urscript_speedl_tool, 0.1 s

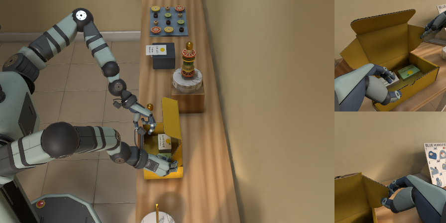R 18 1065 739, 50 67 55, 74 0 -68, 8, tips 14 28 104, 21 49 104, 8 48 104, -8 34 52. L -86 1124 927, 3 81 -58, -100 0 -5, 28, tips 12 -19 104, 20 -59 105, 5 -60 105, -8 -34 56. Base. Camera 1219, 0 74 68, 100 0 0

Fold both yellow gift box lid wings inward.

speedl(in_tool([0.085, 0.017, -0.070, 0.44, -0.20, -0.67]), a=5) # right
rq_move(201) # right
set_thumb([-0.010, -0.039, 0.010]) # right
set_index([0.000, 0.030, 0.010]) # right
set_middle([-0.005, 0.060, 0.006]) # right
set_ring([0.000, 0.000, 0.011]) # right
speedl(in_tool([-0.012, -0.064, -0.230, -0.02, -0.10, 0.25]), a=5) # left
rq_move(166) # left
set_thumb([0.000, 0.000, 0.000]) # left
set_index([0.000, 0.000, 0.000]) # left
set_middle([0.000, 0.000, 0.000]) # left
set_ring([0.000, 0.000, 0.000]) # left
set_base([0.000, 0.000, 0.00])
